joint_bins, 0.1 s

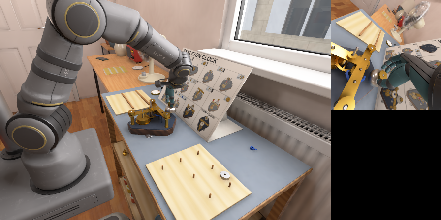R joints 24 23 32 104 31 45 -87, 481 123 93, 1 -1 -100, 32 95 -1, 29, tips 12 19 104, 20 60 105, 5 60 106. Torso joints 450. Base. Camera 154 -435 428, 41 76 -50, 88 -47 1

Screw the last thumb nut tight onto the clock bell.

122 143 130 107 113 154 108 91 128 128 128 128 128 128 128 128 128 128 128 128 128
